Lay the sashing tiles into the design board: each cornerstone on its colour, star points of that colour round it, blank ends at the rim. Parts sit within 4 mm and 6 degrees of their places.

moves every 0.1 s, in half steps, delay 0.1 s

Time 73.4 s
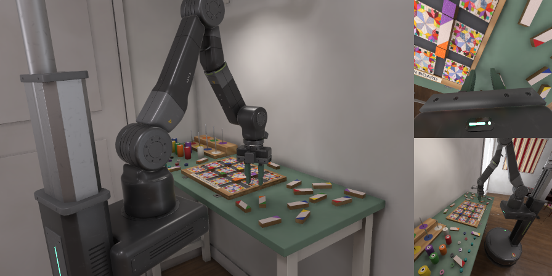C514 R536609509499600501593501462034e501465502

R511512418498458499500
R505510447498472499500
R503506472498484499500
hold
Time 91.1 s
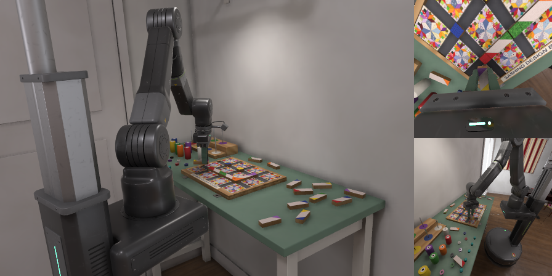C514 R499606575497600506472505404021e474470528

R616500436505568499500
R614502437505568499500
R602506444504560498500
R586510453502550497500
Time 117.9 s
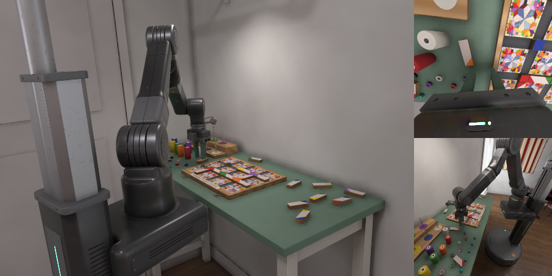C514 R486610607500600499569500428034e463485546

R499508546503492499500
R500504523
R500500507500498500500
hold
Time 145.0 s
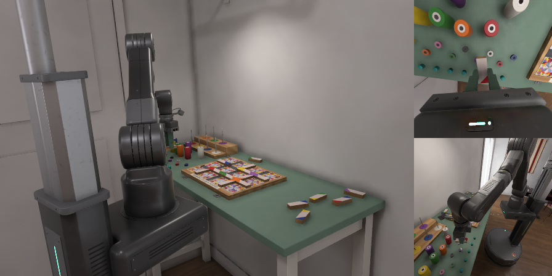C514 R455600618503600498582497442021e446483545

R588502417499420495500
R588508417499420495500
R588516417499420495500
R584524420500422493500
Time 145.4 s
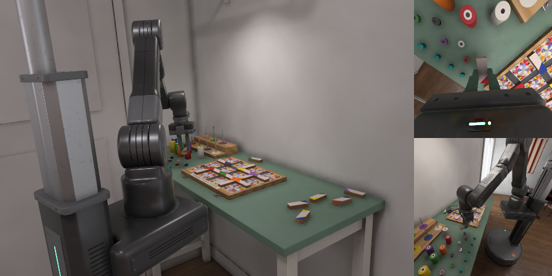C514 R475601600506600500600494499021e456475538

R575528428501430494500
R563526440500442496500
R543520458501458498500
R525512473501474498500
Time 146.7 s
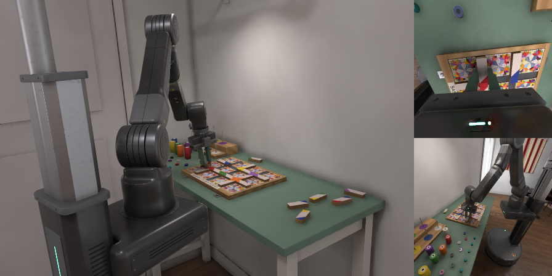C514 R493611584509599505585490552021e465475537

R500508493
R499506495499500502500
R499506497495500509500
R502506501490500517500
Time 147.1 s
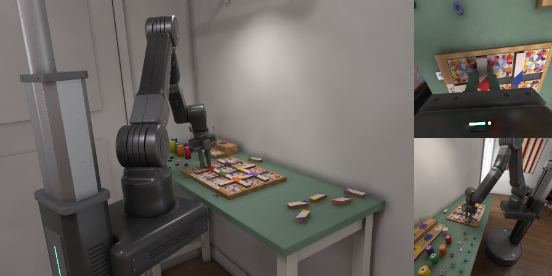C514 R493613584508600504585491552021e466476538

R500504500494500515500
hold
hold
R499500497500500500513
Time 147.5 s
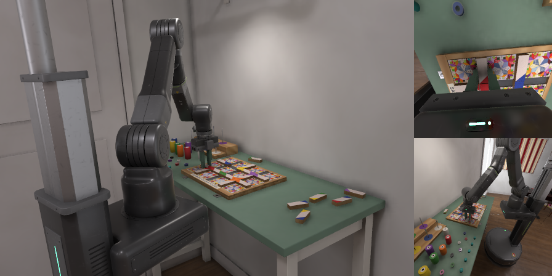C514 R493614584500600500585500552021e468478539

hold
hold
hold
hold
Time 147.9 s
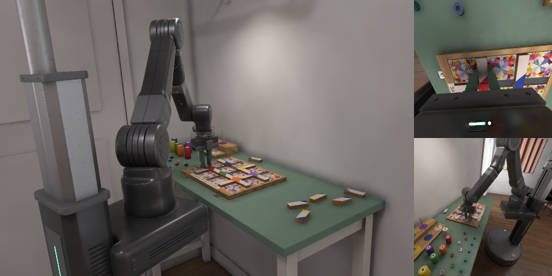C514 R493614584500600500585500552034e468478539

hold
R501496498
R503486499
R508476502
R526472511501496498500
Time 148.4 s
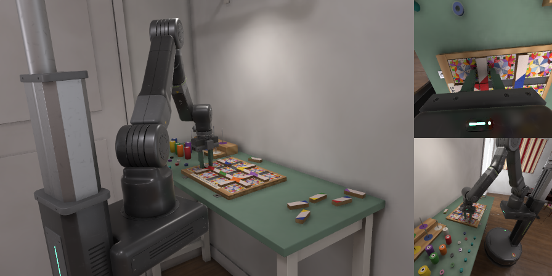C514 R494612584500600500585500552034e468477538

R549474520502492497500
R572484531503488495500
R592494540503484495500
R606498549503482495500
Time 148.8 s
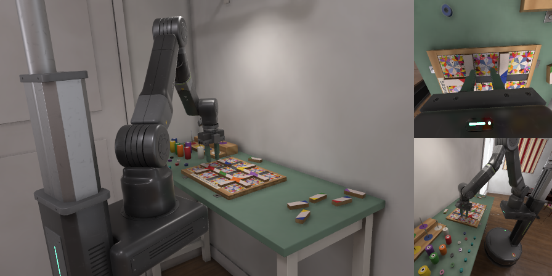C514 R506608590502600502581497558034e475479539

R612498550506482494500
R612500550507482492500
R609500548507484492500
R597506543506486494500
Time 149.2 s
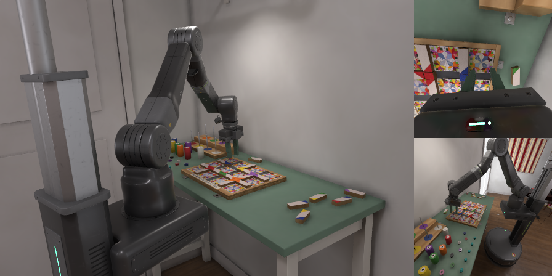C514 R530608602506600506573492568034e487489543

R581510536505486496500
R557510525502490497500
R534504513502494497500
R513500505
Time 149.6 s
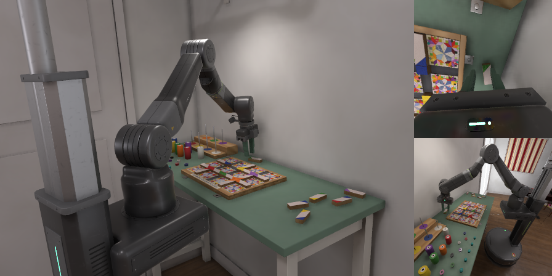C514 R545610609507599508566489574034e494497546

hold
hold
hold
hold
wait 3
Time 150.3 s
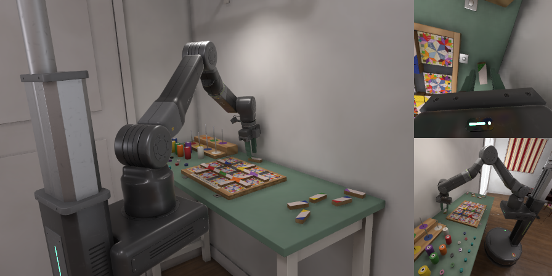C514 R546610610508599509566488575034e494497546

R498520499
R498536499
R500530500
R501510498500500500466
R499500497
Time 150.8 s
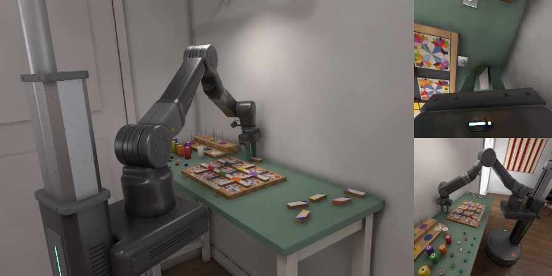C514 R546616610508599509566488575034e495501548

hold
hold
R498498496500502500500
R493488489500510500500
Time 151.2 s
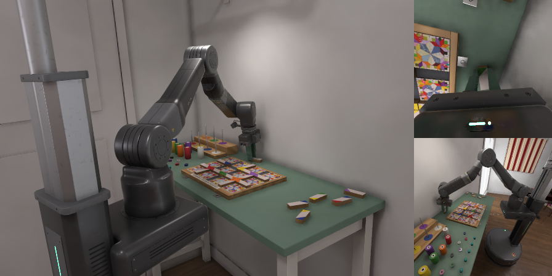C514 R546616610508599509566488574021e495501548

R484476476500520500500
R467458457499538502500
R450450438498558503500
R437460421498574503500
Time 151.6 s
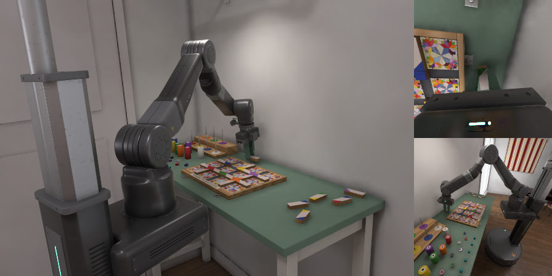C514 R539609601509599506584489553021e490490543

R429478407499586506500
R425490402499592506500
R425496402499594506500
R424500404500594507500
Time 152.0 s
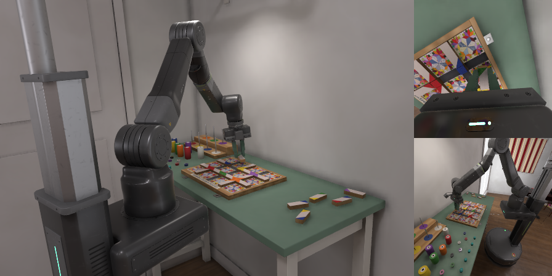C514 R526606584508600500600492498021e483477534

R424500404501592505500
R428500406501588505500
R433502412501582505500
R445506428502568504500
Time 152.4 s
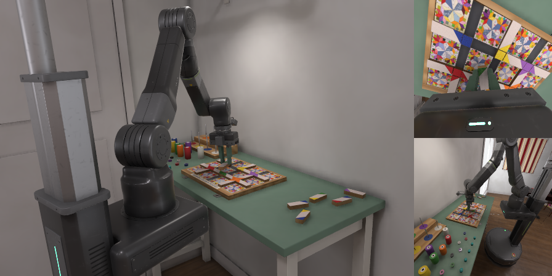C514 R511606563503600498577497436021e476468525

R459510448502550501500
R478508471502528501500
R491506488501512503500
hold
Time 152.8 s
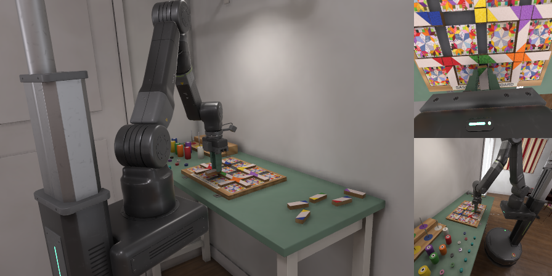C514 R503608554501600499553498415021e475467524

R499500497
hold
hold
R503506499498500499500
R504514500
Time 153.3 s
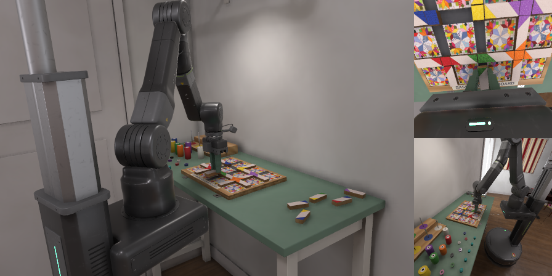C514 R503608553500600499552498415021e475467524

R504516500
R503512499
R502510497
R500508496498502499500
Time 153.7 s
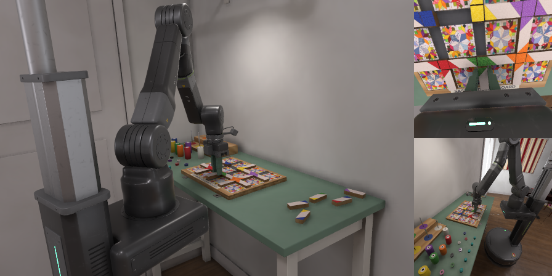C514 R504612554501600498552498415021e476469527

R499506497490502494500
R497504501484500488500
R497504501489500491500
hold
